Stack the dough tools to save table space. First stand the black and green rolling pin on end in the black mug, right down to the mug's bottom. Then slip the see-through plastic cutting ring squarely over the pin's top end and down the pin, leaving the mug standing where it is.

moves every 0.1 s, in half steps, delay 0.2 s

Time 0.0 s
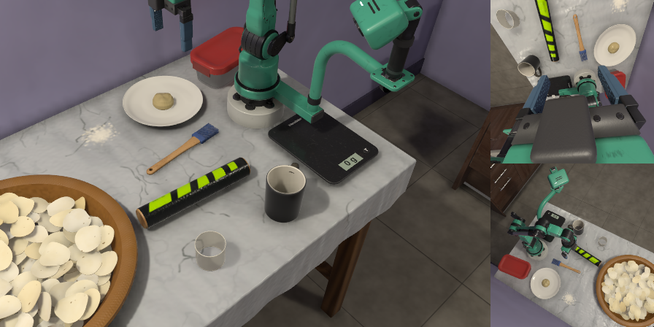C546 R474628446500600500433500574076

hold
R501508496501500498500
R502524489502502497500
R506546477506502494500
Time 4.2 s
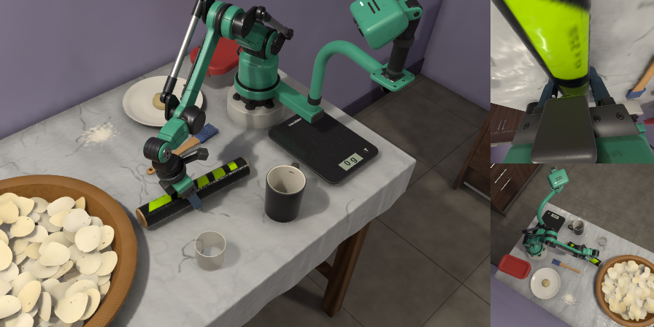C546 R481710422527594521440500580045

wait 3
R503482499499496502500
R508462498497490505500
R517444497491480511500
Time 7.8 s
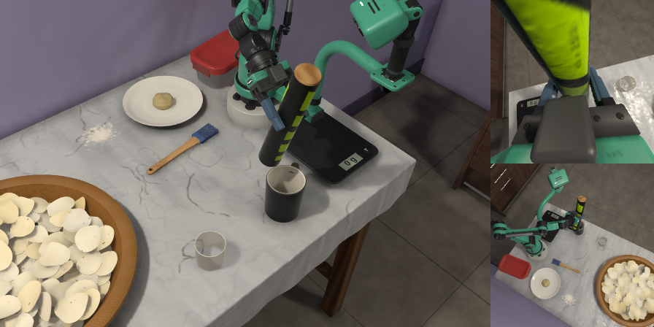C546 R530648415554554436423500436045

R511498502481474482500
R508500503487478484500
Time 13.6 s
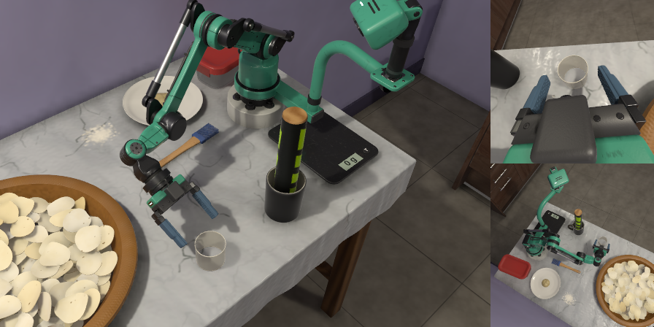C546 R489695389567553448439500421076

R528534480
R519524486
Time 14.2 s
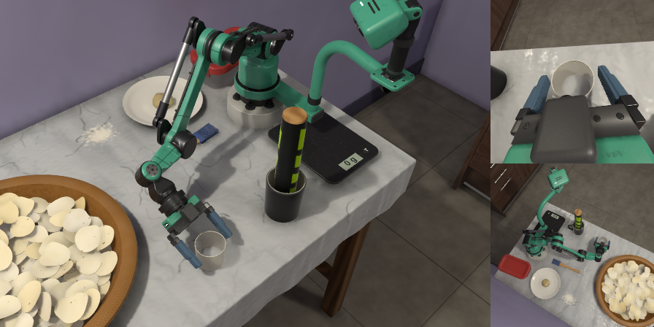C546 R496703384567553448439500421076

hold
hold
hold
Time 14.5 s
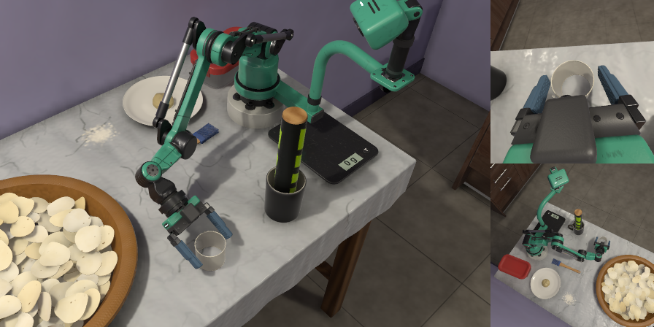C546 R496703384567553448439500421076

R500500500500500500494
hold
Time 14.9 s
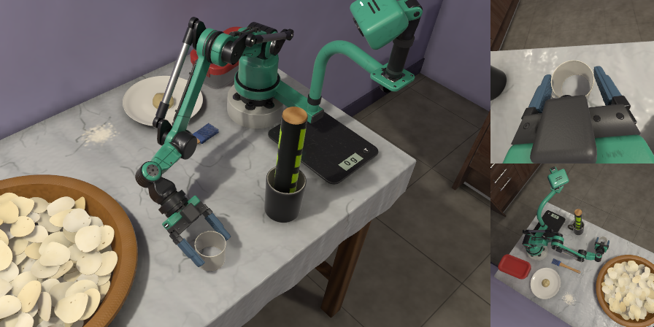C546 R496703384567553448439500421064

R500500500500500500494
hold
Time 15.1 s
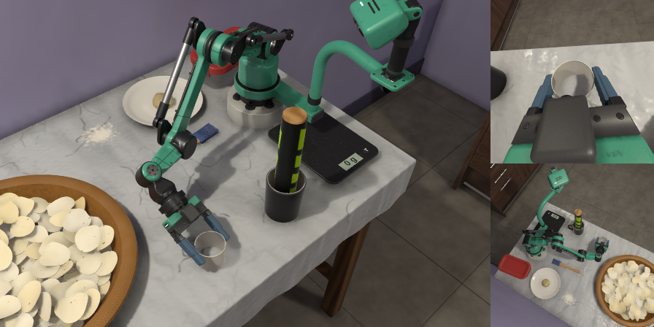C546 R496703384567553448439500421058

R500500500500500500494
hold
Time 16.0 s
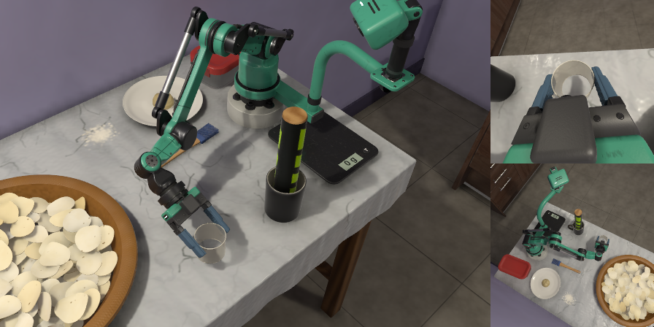C546 R496693384567553448439500421058

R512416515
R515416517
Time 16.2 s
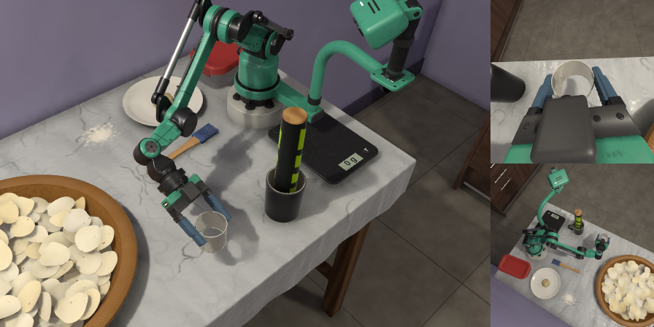C546 R497684385567553448439500421058

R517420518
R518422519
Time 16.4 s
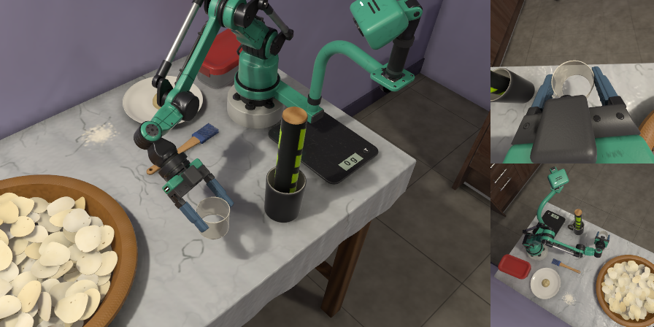C546 R497678387567553448438500421058

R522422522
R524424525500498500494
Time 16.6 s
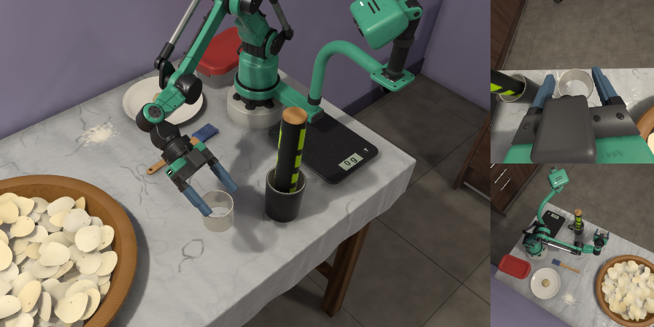C546 R500667389567553448438500421053

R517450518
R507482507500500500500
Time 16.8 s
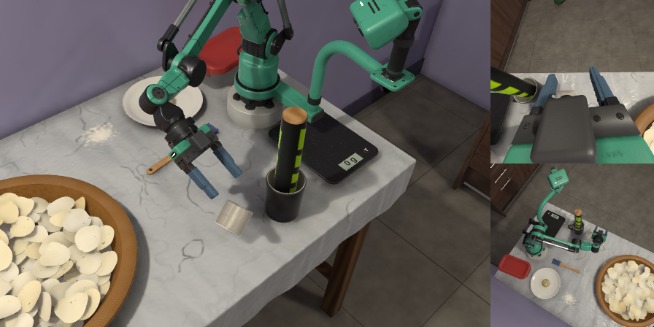C546 R502659391567553448439500421051

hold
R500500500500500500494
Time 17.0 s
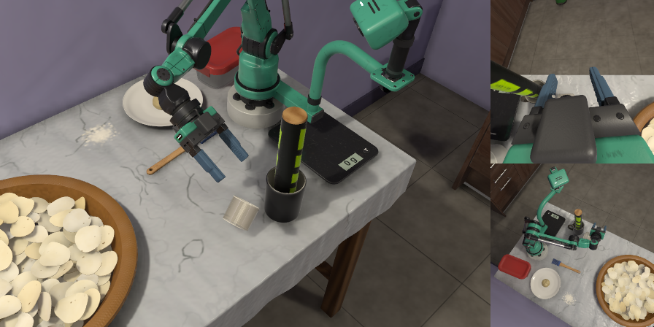C546 R503654393567553449439500421050

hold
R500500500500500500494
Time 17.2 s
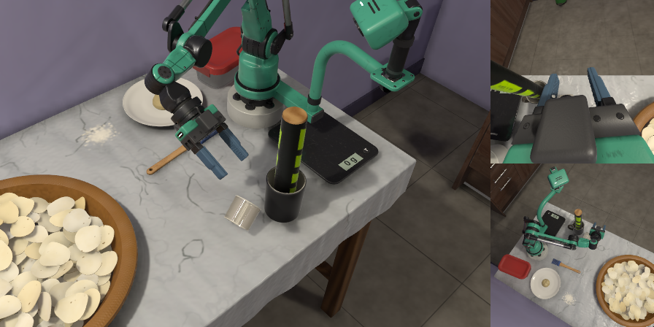C546 R504654393567553448439500421040

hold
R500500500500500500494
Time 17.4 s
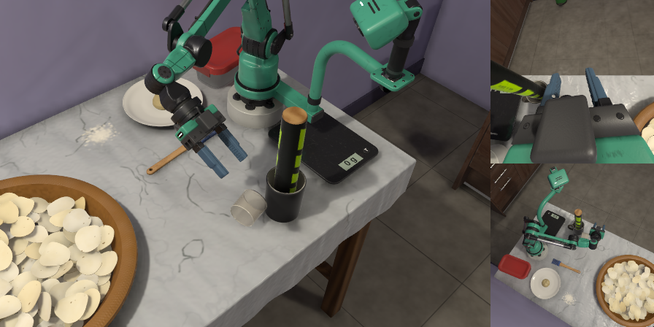C546 R504654393567553448439500421034

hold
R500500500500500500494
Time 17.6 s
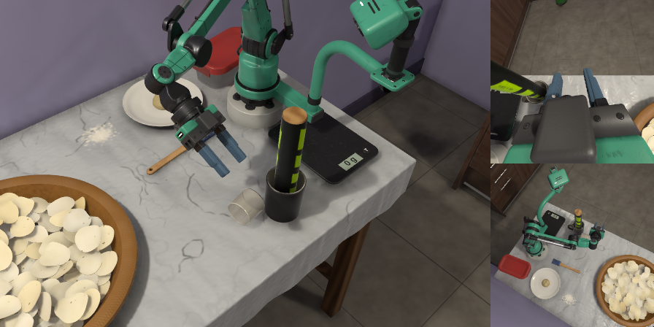C546 R504654393567553448439500421033

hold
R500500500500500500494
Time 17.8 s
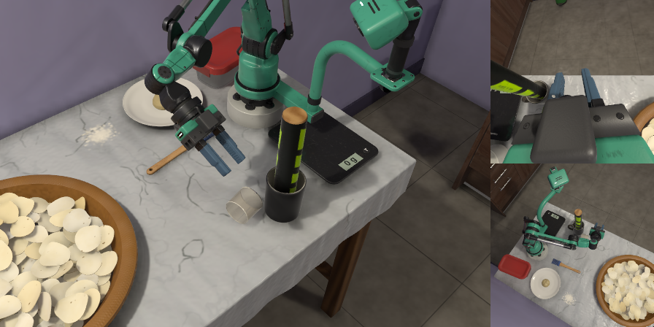C546 R504654393567553448439500421027

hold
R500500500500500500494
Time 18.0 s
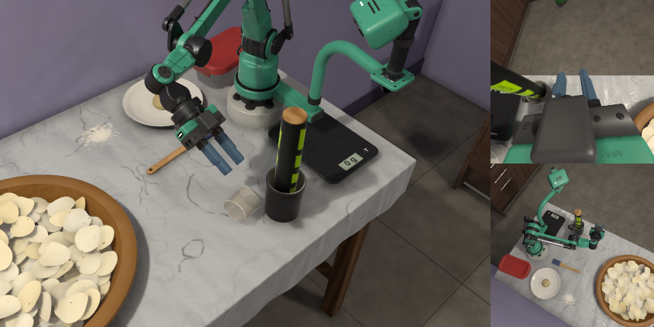C546 R504654393567553448439500421021

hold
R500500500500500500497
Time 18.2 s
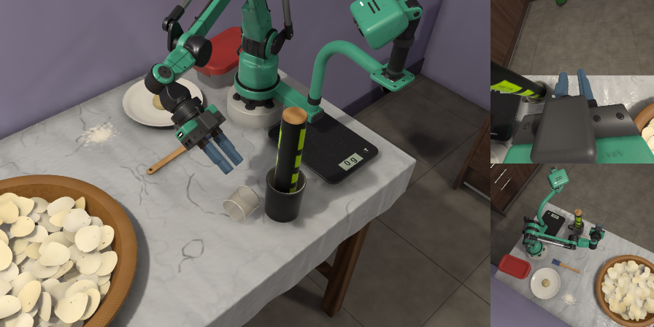C546 R504654393567553448439500421009

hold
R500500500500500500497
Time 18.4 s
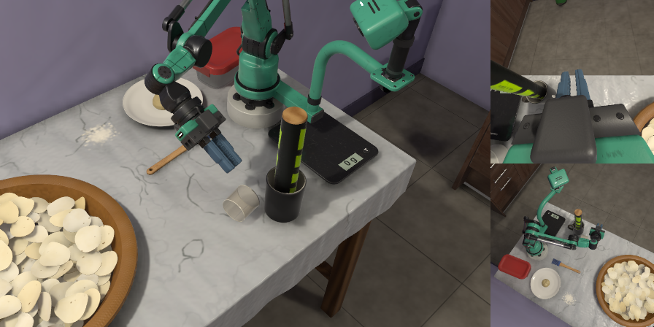C546 R504654393567553448439500421009

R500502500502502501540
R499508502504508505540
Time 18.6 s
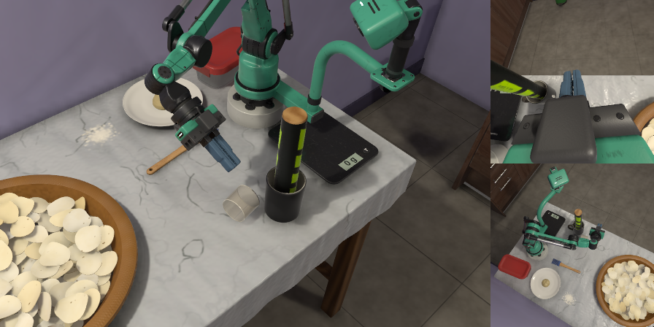C546 R504654393567553448439500421000

R498514503508516510540
R496522507513522516540
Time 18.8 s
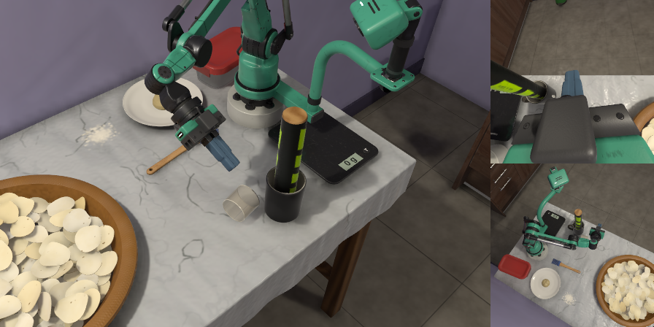C546 R504655393566554448438501422000

R496526507517526518540
R494528508519528518540
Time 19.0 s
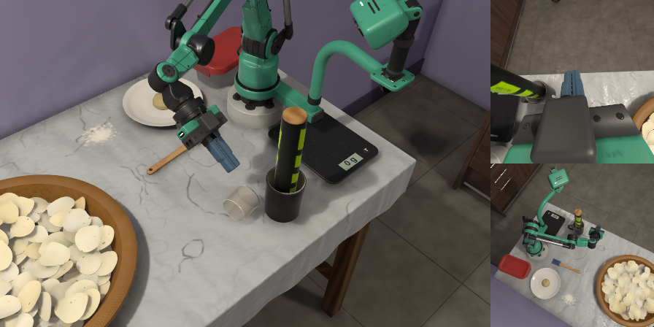C546 R503656394560558446433500426021

R494528508521530516536
R493528510521530516500
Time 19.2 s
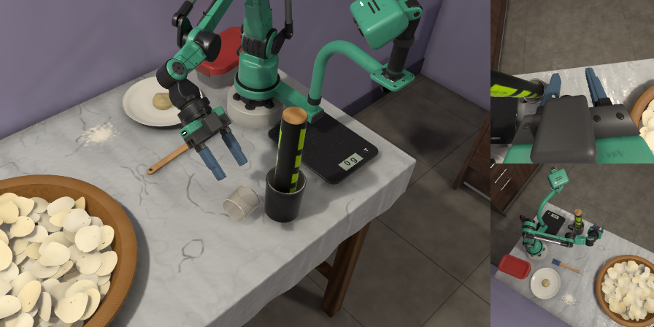C546 R503659394551566444426500433042

R495526511522530514500
R495526511520528513500
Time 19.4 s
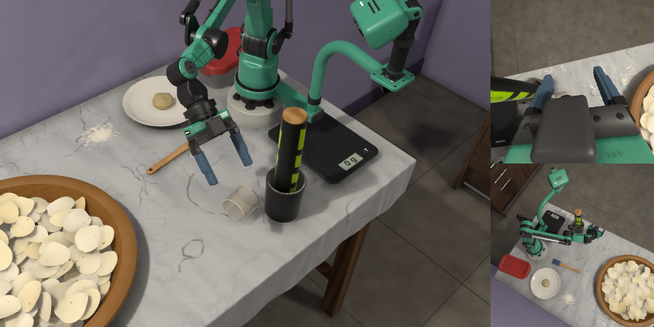C546 R502662395541572444419501441076

R497526512521528512500
R497526512524530511500
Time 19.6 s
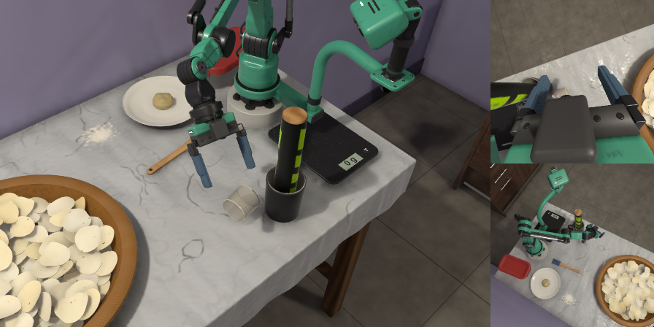C546 R502665396531578446413501450076

R497526512525530509500
R498528513525528509500
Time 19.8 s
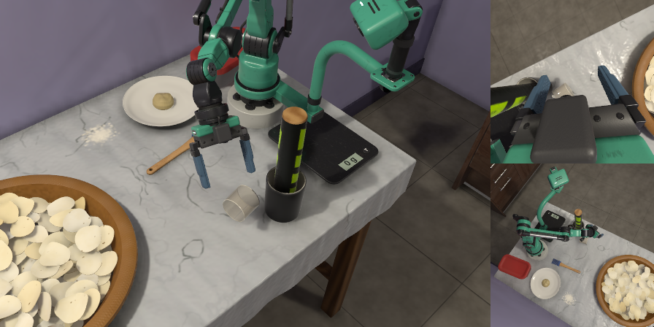C546 R501668398523583450409500459076

R499528516524528507500
R499526516524530507500
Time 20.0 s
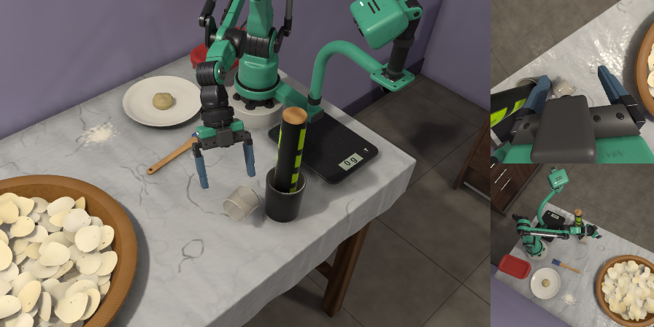C546 R501670399517587454406500467076

R500526514526530505500
R502526516525530502500
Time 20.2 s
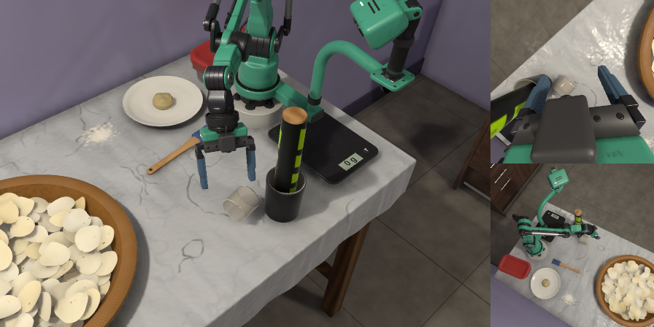C546 R501673401508592462402500479076

R503526517526528501500
R503526517526528501500
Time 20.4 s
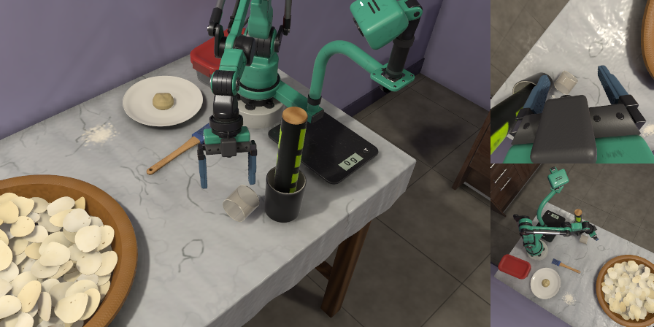C546 R501675402504595468401500487076

R503526517524530499500
R505526518524530497500
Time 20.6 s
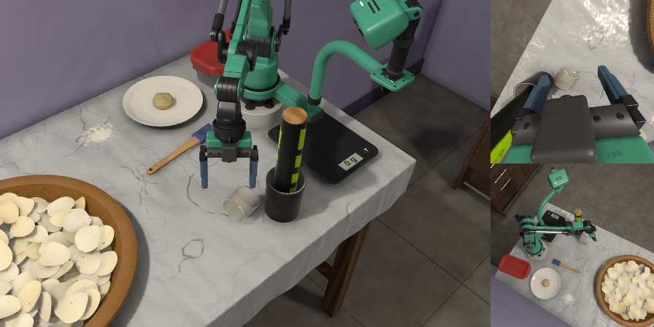C546 R501679404500598479400500500076

R506526516525530495500
R508524517525530495500
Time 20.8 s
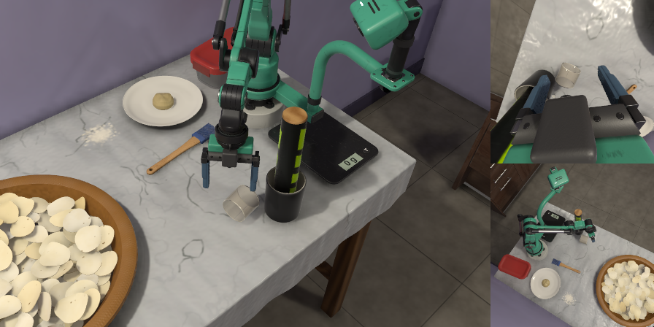C546 R502682406499599488401500511076

R508524517525530495500
R509524516524528492500
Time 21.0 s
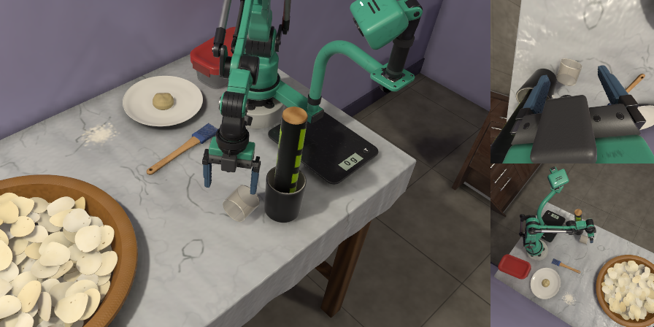C546 R502684407500600497402501522076

R510526514524528489500
R510526514524528489500
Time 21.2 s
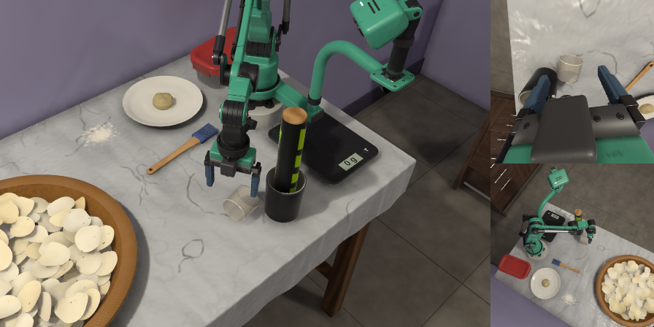C546 R503687409502600505405500532076

R510524514522528488500
R509522511522528488500
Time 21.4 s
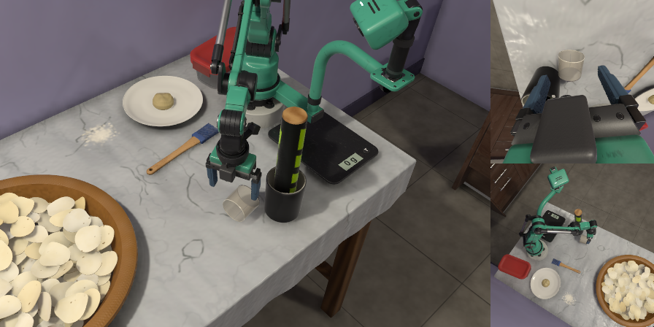C546 R504689410505599512408500539076

R507520507519524489500
R505514503513518492500
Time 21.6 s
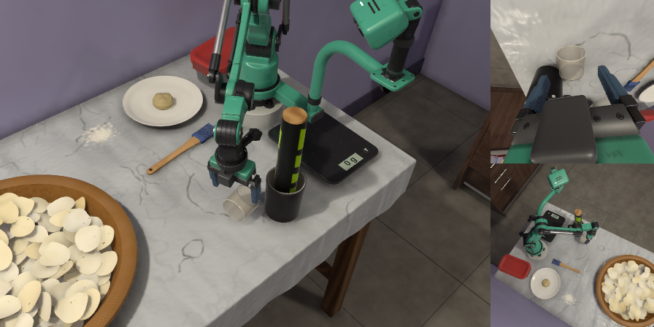C546 R505691412511598519413500549076

R503508502507512493500
hold
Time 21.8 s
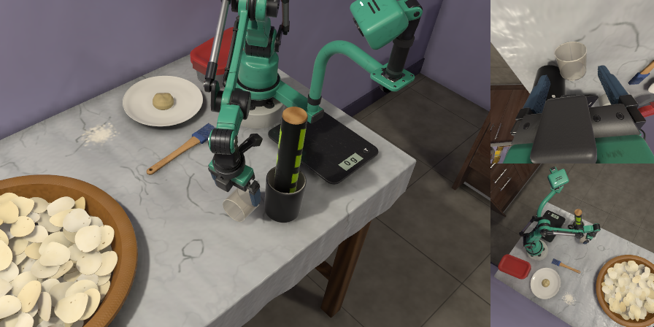C546 R506694413518595526419500558076

hold
hold
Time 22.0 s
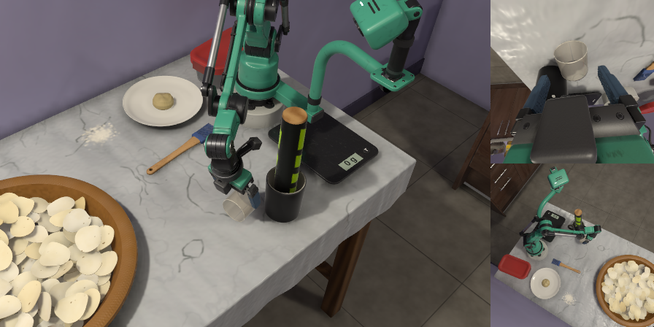C546 R506695413521594527420500561076

R500514500
R499528502
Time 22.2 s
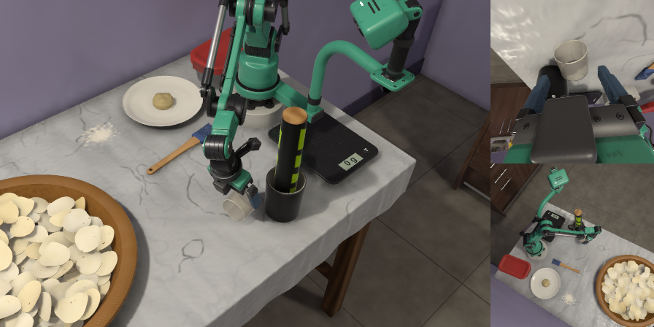C546 R506695413521594527421501561076

R499542502
R499552502
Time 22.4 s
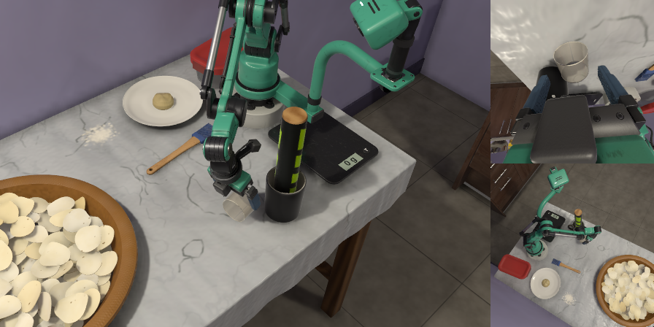C546 R506697413521594527421501561076

R500546500
R500534500
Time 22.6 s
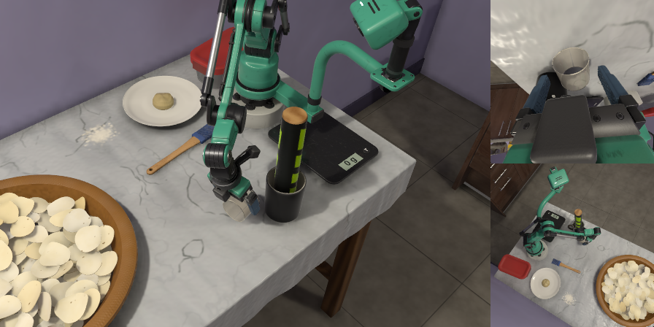C546 R506703413521594527421501561076

R500516500
hold
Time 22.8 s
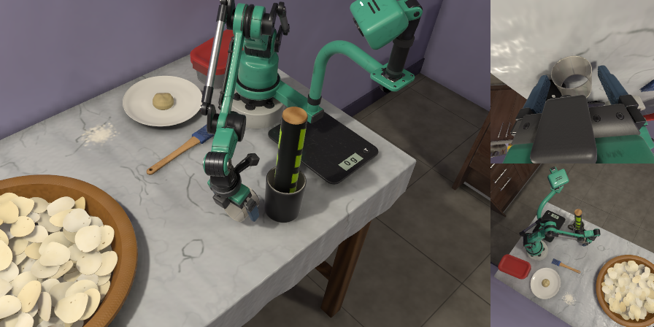C546 R506707413521594527421501561076

hold
R500500500500500500494
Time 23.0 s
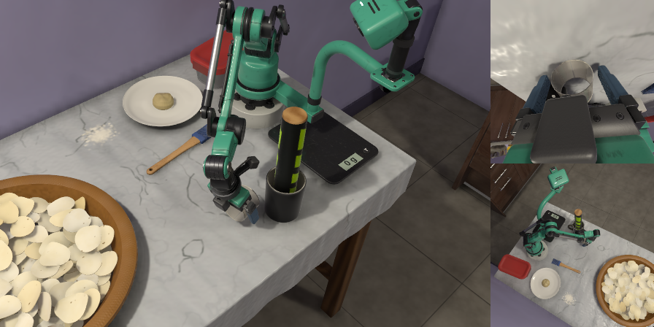C546 R506707413521594527421501561076

hold
hold
R500500500500500500494
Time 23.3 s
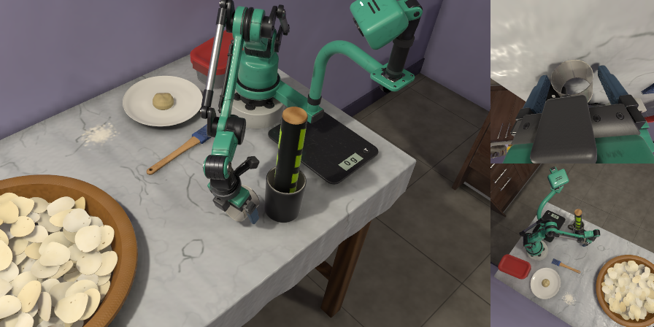C546 R506707413521594527421501561074

hold
R500500500500500500494
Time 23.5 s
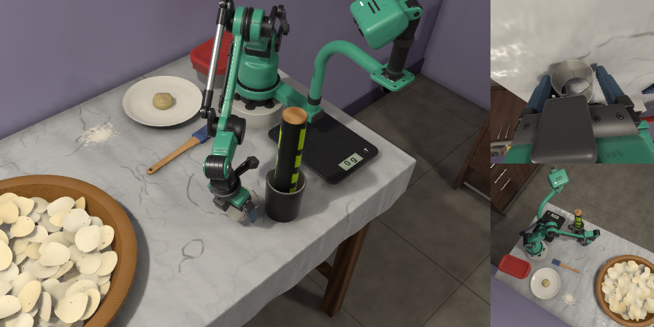C546 R506707413521594527421501561070

hold
R500500500502500501494
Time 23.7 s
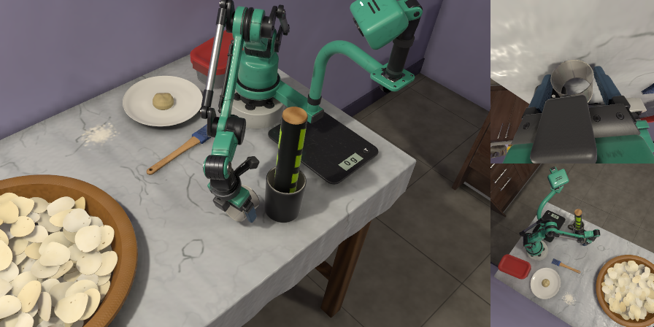C546 R506707413521594527421501561058

hold
R500500500500500500494
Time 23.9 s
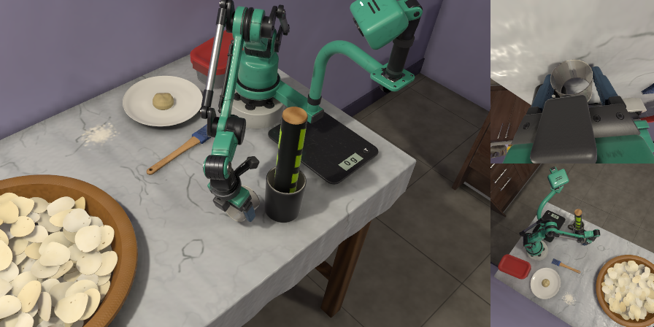C546 R506707413521594527421500561056

hold
R500500500500500500494
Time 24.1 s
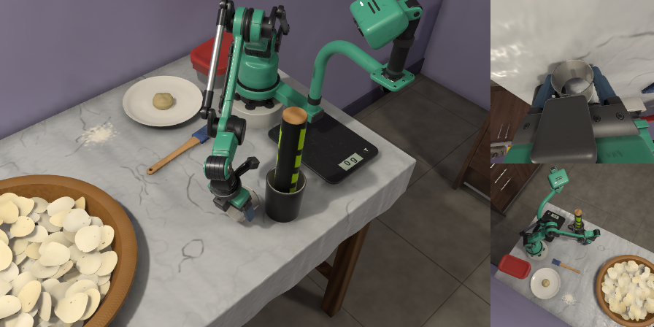C546 R506707413521594527421500561055

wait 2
R498482499497498501500
R497462501496494502500
R492440502494488506500
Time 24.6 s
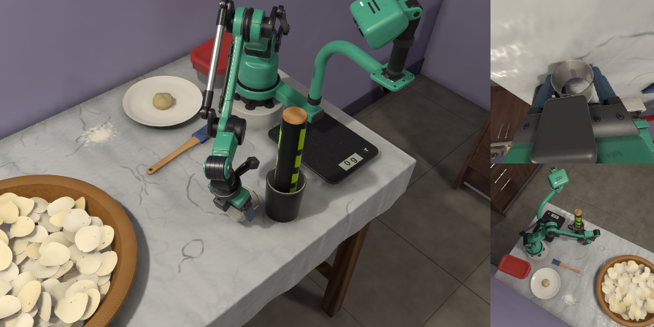C546 R506707413521594527421500561055

R489428502490484508500
R488422504486478507500
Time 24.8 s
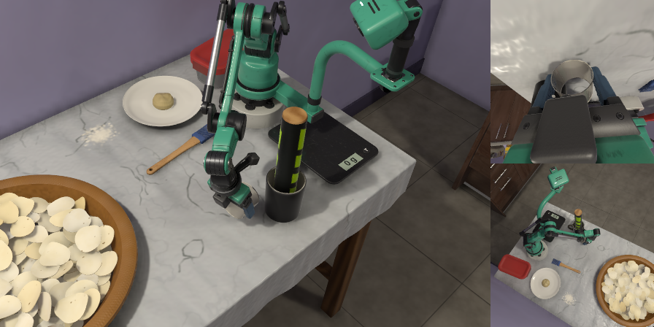C546 R506702413519595526419500558055

R488420504483474508500
R489420505481470511500
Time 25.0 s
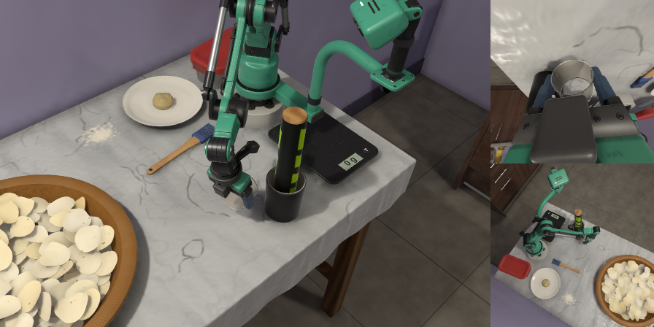C546 R504694414515596523415500553055

R491422503479470510500
R495426504477470509500
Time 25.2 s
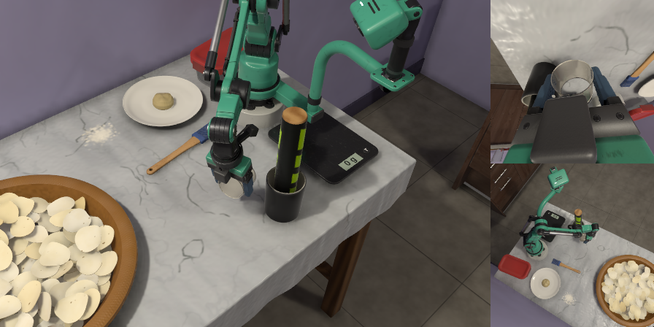C546 R503685414510598518410501544055

R498430503478470507500
R501434503477470506500
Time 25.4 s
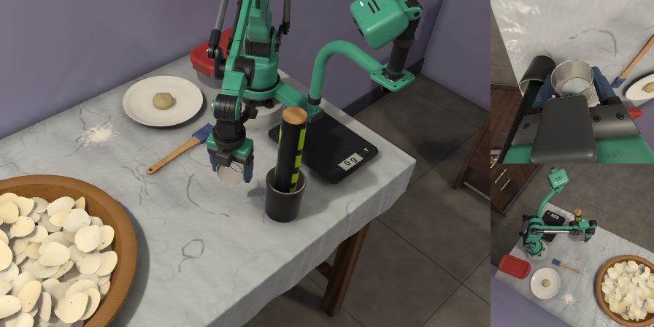C546 R502677414505599511406501534055

R502436501478470504500
R504438501476470503500
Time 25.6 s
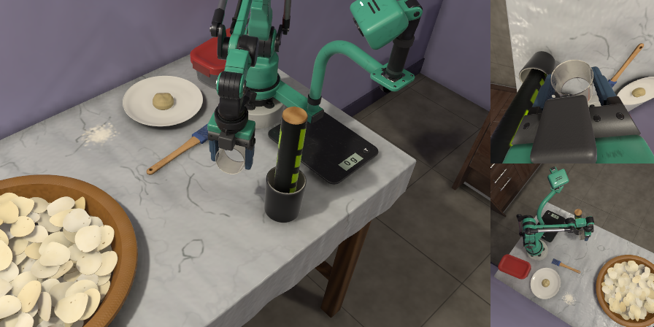C546 R502672415502600505403500526055

R509442501474470502500
R512444501476470501500
